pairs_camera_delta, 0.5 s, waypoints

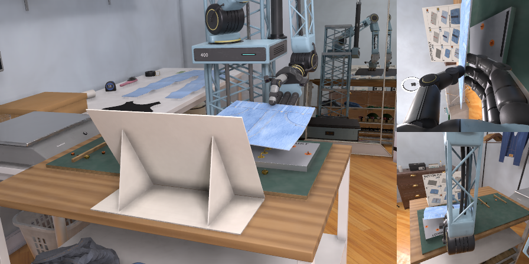R 254 -98 1504, -52 61 -60, 28 79 55, 0, tips 0 -7 171, 30 13 176, 0 12 176, -30 12 177. Base. Camera 520, -7 -95 -29

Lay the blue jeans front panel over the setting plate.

position x=+11 y=+17 z=+5 rotation rx=-2.2 ry=-10.3 rz=-2.2 thumb thumb_x=+0 thumb_y=+17 thumb_z=-10 index index_x=+0 index_y=-11 index_z=-5 middle middle_x=+0 middle_y=-12 middle_z=-5 ring ring_x=+0 ring_y=-13 ring_z=-6 | base forward=+0 left=+0 turn_left=+0.0
